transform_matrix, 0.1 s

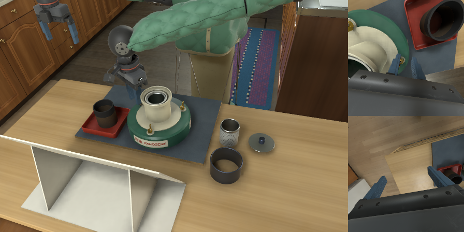R 653 -387 224, 0 0 -100, 0 100 0, 110. L 762 -57 98, 0 0 -100, -48 -88 0, 29. Camera 1367 336 663, -67 -29 -68, -34 94 -6
right matrix: -1.000 0.000 -0.002 0.653 0.000 1.000 0.001 -0.387 0.002 0.001 -1.000 0.224; gripper: 0.110
left matrix: 0.880 -0.476 -0.005 0.762 -0.476 -0.880 -0.001 -0.057 -0.004 0.003 -1.000 0.098; gripper: 0.029

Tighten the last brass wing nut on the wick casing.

right matrix: -1.000 -0.001 -0.002 0.653 -0.001 1.000 0.002 -0.387 0.002 0.002 -1.000 0.224
left matrix: 0.880 -0.476 -0.003 0.759 -0.476 -0.880 -0.001 -0.069 -0.003 0.002 -1.000 0.098
